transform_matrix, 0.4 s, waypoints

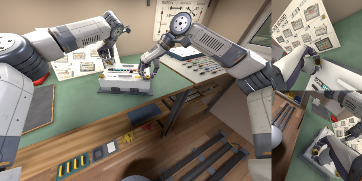R 510 -77 97, 0 -1 -100, -6 100 -1, 24, tips 16 27 125, 24 66 126, 7 66 126, -10 42 56, -22 42 51. L 686 138 97, 0 0 -100, -72 -70 0, 24, tips 14 -27 125, 24 -65 126, 6 -66 125, -10 -42 56, -22 -42 51. Base. Head -2 41. Camera 134 -4 336, 75 -3 -66, -4 -100 0
right matrix: -0.998 -0.057 0.003 0.510 -0.057 0.998 -0.007 -0.077 -0.002 -0.007 -1.000 0.097; gripper: 0.024; thumb: 0.016 0.027 0.125; index: 0.024 0.066 0.126; middle: 0.007 0.066 0.126; ring: -0.010 0.042 0.056; little: -0.022 0.042 0.051
left matrix: 0.699 -0.715 -0.004 0.686 -0.715 -0.699 0.002 0.138 -0.004 0.002 -1.000 0.097; gripper: 0.024; thumb: 0.014 -0.027 0.125; index: 0.024 -0.065 0.126; middle: 0.006 -0.066 0.125; ring: -0.010 -0.042 0.056; little: -0.022 -0.042 0.051
base: 0.000 0.000 0.000
head: -0.036 0.720

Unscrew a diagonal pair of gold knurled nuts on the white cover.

right matrix: -0.695 0.719 -0.005 0.510 0.719 0.695 0.000 -0.077 0.003 -0.003 -1.000 0.097; gripper: 0.028; thumb: 0.015 0.025 0.124; index: 0.024 0.067 0.126; middle: 0.007 0.068 0.126; ring: -0.010 0.040 0.060; little: -0.022 0.040 0.054
left matrix: -0.090 -0.996 -0.008 0.686 -0.996 0.091 -0.004 0.138 0.004 0.008 -1.000 0.097; gripper: 0.028; thumb: 0.015 -0.025 0.124; index: 0.024 -0.068 0.126; middle: 0.006 -0.068 0.125; ring: -0.010 -0.041 0.060; little: -0.022 -0.040 0.054
